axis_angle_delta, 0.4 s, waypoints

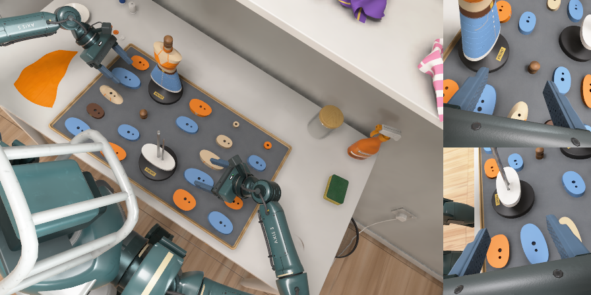R 362 -177 161, 1 77 -64, 100 -2 -1, 75. L 502 232 152, 11 -73 -68, -99 -16 1, 74. Base. Camera 60 -212 1074, 40 4 -92, 51 -84 18

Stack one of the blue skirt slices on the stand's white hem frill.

right position: 0.0 0.0 0.0; gripper: 7.6
left position: 4.9 3.9 -9.2; rotation: 0.32 0.02 -0.95 7.3
base: 0.0 0.0 0.0
